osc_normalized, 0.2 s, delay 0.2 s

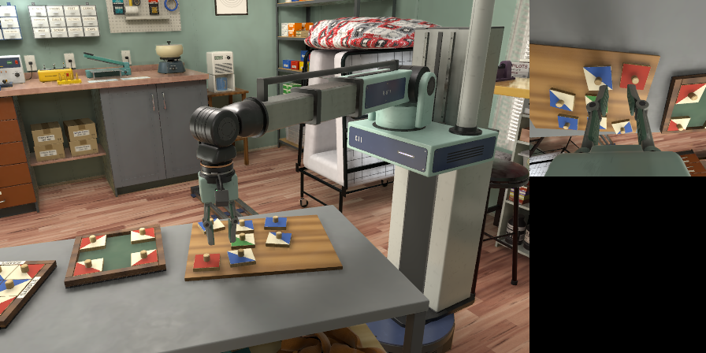R 760 229 71, 0 0 -100, 96 -27 0, 31. Base. Camera 1031 948 475, -44 -83 -34, -88 47 -3

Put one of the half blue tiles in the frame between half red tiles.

[-0.021, 0.013, -0.020, 0.000, 0.000, 0.000, 0.35, 0.000, 0.000, 0.000]
